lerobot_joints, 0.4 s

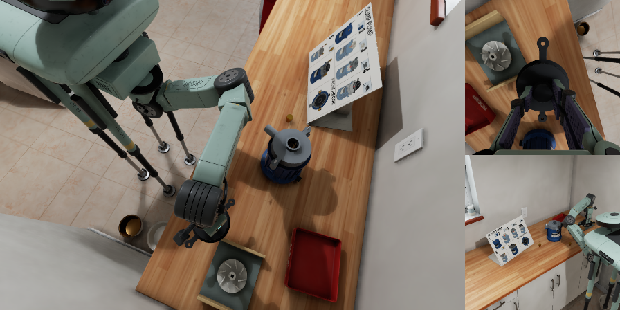R joints -15 118 76 86 62 105 29, 641 -279 164, 0 1 -100, -96 29 0, 34. Torso joints 618. Base. Camera 723 -331 798, -18 37 -91, 88 47 2
{"j1.pos": -15.0, "j2.pos": 118.0, "j3.pos": 75.6, "j4.pos": 85.5, "j5.pos": 62.3, "j6.pos": 105.4, "j7.pos": 28.9, "grip.pos": 28, "t1.pos": 618.4, "forward.pos": 0.0, "left.pos": 0.0, "turn_left.pos": 0.0}

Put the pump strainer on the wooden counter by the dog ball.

{"j1.pos": -4.5, "j2.pos": 114.8, "j3.pos": 82.0, "j4.pos": 86.0, "j5.pos": 65.5, "j6.pos": 99.1, "j7.pos": 21.5, "grip.pos": 22, "t1.pos": 618.4, "forward.pos": 0.0, "left.pos": 0.0, "turn_left.pos": 0.0}
